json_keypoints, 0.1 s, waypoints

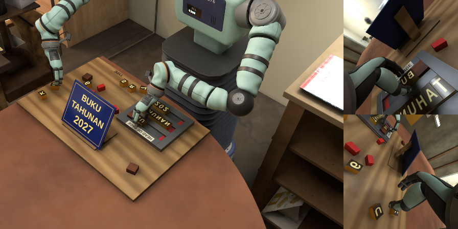R 544 -333 835, 14 -6 -99, 42 91 0, 42, tips 13 12 105, 17 67 106, 4 67 105. L 440 23 792, 0 0 -100, -100 0 0, 37, tips 13 -14 105, 18 -64 106, 3 -64 106. Base. Camera 1137 648 1771, -58 -41 -71, -64 76 9
{"right": {"points": [527.3, -325.0, 953.4, 531.3, -360.9, 834.8, 557.6, -304.4, 835.0], "thumb": [13.1, 11.9, 104.6], "index": [17.5, 66.8, 105.5], "middle": [3.8, 67.0, 105.3]}, "left": {"points": [439.6, 22.6, 912.1, 411.6, 23.2, 792.0, 468.5, 23.0, 792.2], "thumb": [12.8, -14.3, 104.8], "index": [17.9, -63.9, 105.7], "middle": [3.4, -63.8, 105.6]}, "base": [0.0, 0.0, 0.000]}

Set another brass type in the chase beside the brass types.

{"right": {"points": [566.4, -352.2, 922.0, 584.8, -388.4, 804.9, 599.2, -327.5, 805.0], "thumb": [13.2, 11.7, 104.6], "index": [17.5, 66.9, 105.5], "middle": [3.8, 66.6, 105.3]}, "left": {"points": [440.8, 22.7, 932.1, 408.7, 23.2, 812.3, 471.4, 23.0, 811.9], "thumb": [12.8, -11.8, 104.7], "index": [17.8, -67.6, 105.5], "middle": [3.4, -66.9, 105.5]}, "base": [0.0, 0.6, 0.000]}
